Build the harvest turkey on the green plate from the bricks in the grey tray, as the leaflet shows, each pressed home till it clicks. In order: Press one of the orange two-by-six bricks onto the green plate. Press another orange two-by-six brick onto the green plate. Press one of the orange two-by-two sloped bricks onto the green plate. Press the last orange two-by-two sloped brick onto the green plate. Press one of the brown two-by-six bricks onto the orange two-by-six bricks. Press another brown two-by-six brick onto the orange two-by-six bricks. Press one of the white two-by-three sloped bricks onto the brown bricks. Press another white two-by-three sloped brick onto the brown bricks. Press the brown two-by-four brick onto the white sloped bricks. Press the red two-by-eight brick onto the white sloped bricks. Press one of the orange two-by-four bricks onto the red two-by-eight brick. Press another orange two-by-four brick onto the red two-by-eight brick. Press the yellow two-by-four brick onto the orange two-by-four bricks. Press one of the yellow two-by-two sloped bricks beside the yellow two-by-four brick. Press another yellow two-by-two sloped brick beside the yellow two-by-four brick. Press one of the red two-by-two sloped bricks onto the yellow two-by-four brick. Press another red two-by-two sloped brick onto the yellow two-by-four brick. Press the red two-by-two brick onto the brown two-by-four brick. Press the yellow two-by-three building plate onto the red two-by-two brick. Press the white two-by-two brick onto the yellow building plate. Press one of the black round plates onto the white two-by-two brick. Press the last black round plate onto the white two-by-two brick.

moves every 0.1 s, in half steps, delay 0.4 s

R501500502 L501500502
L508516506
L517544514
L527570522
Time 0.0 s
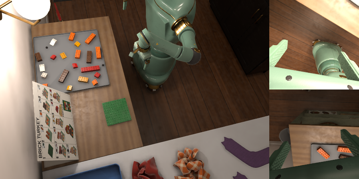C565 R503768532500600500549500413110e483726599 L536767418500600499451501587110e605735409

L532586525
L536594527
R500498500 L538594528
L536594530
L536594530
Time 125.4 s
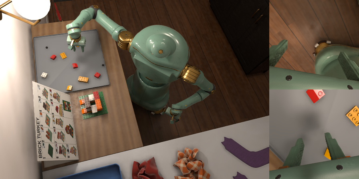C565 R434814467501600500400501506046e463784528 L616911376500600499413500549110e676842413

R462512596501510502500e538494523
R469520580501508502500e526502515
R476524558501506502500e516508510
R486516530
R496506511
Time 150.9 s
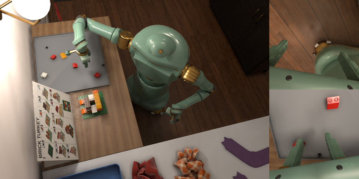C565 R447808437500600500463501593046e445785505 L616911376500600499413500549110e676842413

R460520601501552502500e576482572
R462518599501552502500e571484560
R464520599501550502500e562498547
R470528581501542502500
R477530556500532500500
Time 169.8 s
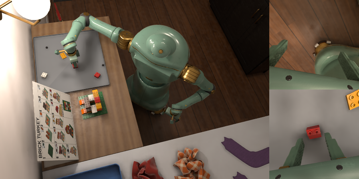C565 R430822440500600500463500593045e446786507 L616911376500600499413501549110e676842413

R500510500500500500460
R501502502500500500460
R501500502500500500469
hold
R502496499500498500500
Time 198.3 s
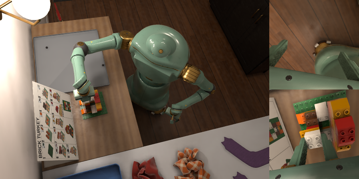C565 R458805366500600500596500529030e447771434 L616911376500600499413500549110e676842413

R499506498
R501502502
R503502500
R503502503
R501502504
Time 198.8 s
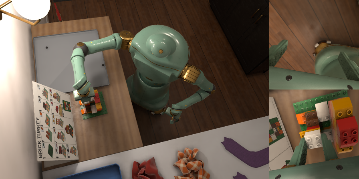C565 R458807365500600500596500529030e447772434 L616912376500600499413501549110e676842413

R500502503
R500504500
R500508500
R500514500
R500518500
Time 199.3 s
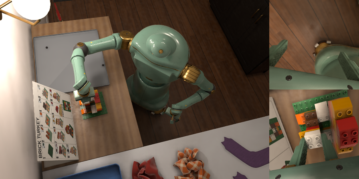C565 R458807366500600500596500529030e447772434 L616912376500600499413500549110e676842413

R500520500
hold
hold
R500510500
R500500500502500499515
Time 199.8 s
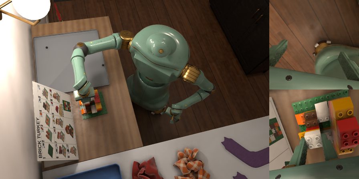C565 R458808366500600500596500529030e447773434 L616911376500600499413500549110e676842413

R500498500502500499511
hold
hold
R498492501
R495470507498496501500
R489448518498492501503
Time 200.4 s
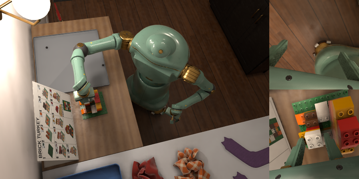C565 R458808366500600501596499529041e447773434 L616911376500600499413500549110e676842413

R468460546500488500500
R446486573500482500494
R436506585500478500500
R437512586500478500495
R437514586503478500500
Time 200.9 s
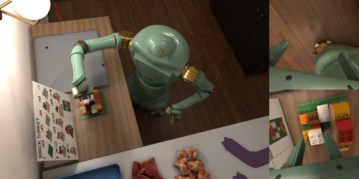C565 R454800370500600500594500534044e446768438 L616912376500600499413500549110e676842413

R437514586503478500500
R437516586500478500500
R437516586500478500500
R438516588501480502500
R438514588501480502500
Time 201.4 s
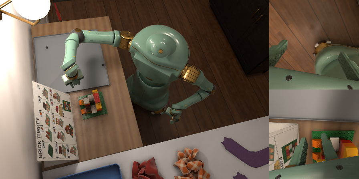C565 R437803394500600500585500553030e439770462 L616911376500600499413500549110e676842413

R437514586502478499500
R436514585502478499500
R436514585501478502500
R437514586501480502500
R437516586501480502500
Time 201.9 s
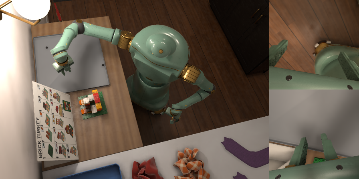C565 R419808418501600500572500569030e439775483 L616911376500600499413500549110e676842413

R437516586501478502500
R437514586501478502500
R435514587501478502500
R436514585501480502500
R436514585500480503500
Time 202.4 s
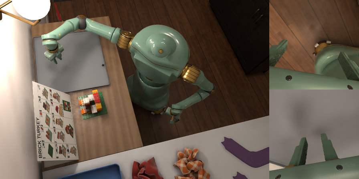C565 R402812441501600500556500583030e442781496 L616911376500600499413500549110e676842413

R437514586500478503500
R437516583501478502500
R450522567501482502500
R464526547501488502500
R480516525503494503500
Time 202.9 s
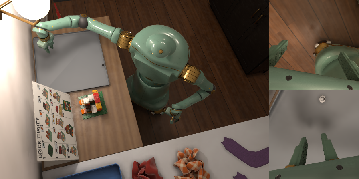C565 R384816465501600500537500593030e443783500 L616911376500600499413500549110e676842413

hold
R498498501
hold
R500500500500500500482
R499508498
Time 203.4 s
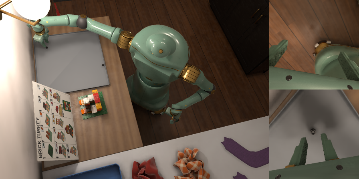C565 R376821476500600501528499596030e442783499 L616911376500600499413501549110e676842413

R497518500
R497528500
R500530500
R500522500
R500512500
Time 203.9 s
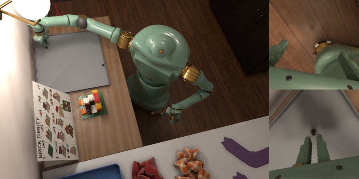C565 R376823476500600501528499596012e442783499 L616911376500600499413501549110e676842413

R500508500
R501506502
hold
hold
R500500500500500500488
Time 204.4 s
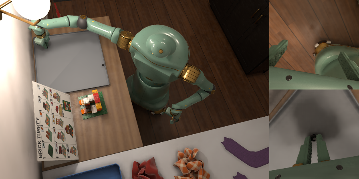C565 R375829476500600501528499596012e443784500 L616911376500600499413501549110e676842413

hold
hold
hold
R502494499
R506470492498502501500
R516446478498506501500
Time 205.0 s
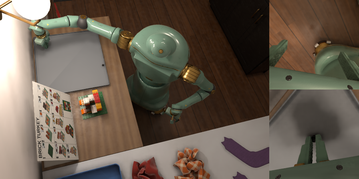C565 R375830476500600501528499596008e443785500 L616911376500600499413501549110e676842413

R536446453500512500500
R554462427502516499500
R560474416500518497500
R563480414500518497500
R565482413499516498500
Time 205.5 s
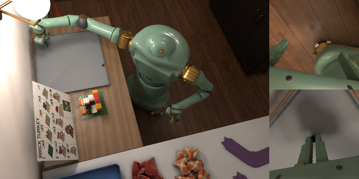C565 R378822472499600500531500595008e443784500 L616911376500600499413501549110e676842413

R565482413499516498500
R565482413499518498500
R565480413499518498500e491476468 Le502500499
R565480413500518497500
R563478414499518498500
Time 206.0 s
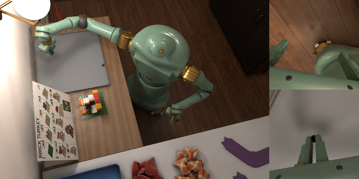C565 R394815449499600501546500589008e442782498 L616911376500600499413501549110e676842413

R563484414499516498500
R565482413499516498500
R565482413499518498500
R565482413499518498500
R563482414499518498500
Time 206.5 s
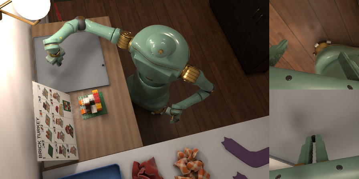C565 R412810425499600501560500580008e439776486 L616911376500600499413501549110e676842413

R563480414500518500500
R565480413500516500500
R565482413499516498500
R563482414499518498500
R562480415498518501500
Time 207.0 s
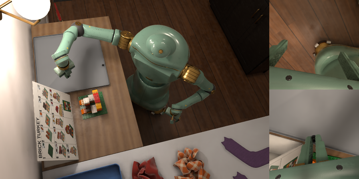C565 R429805401500600501573500569008e438771467 L616911376500600499413501549110e676842413

R562482415498516501500
R560486416499516498500
R551496430499514498500
R538506449498512501500
R519508473
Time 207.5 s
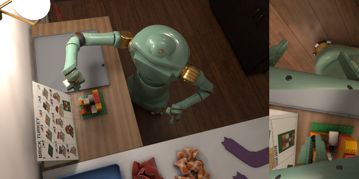C565 R446800377500600501583500556008e444767443 L616911376500600499413501549110e676842413

hold
hold
hold
R500502503
R501506504499500498500
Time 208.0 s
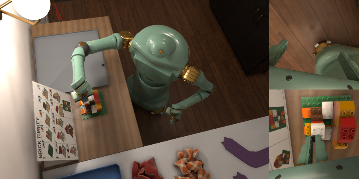C565 R456801363500600501588500547008e450767431 L616912376500600499413501549110e676842413

R501508504
R500508503
R498506501
R499504498
R502502499
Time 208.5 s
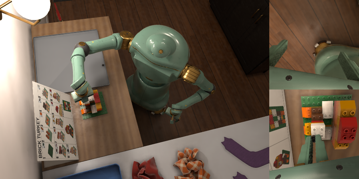C565 R456801363500600500588500547008e449768432 L616912376500600499413500549110e676842413

R504500502
R503500503
R498500504
R500502503
R500502500
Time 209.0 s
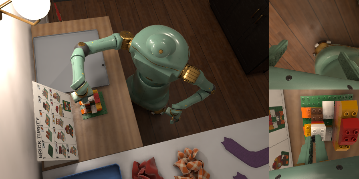C565 R456803363500600500588500547008e449769432 L616911376500600499413501549110e676842413

R500504500
R500506500
R500508500
R500508500
hold
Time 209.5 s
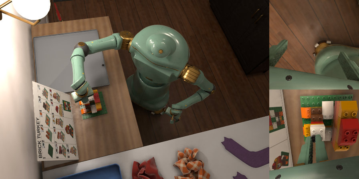C565 R456803364501600500588499547008e449769432 L616911376500600499413501549110e676842413

hold
R500502500
R500500500500500500514
R500498500500500500508
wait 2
R501494504500498500500
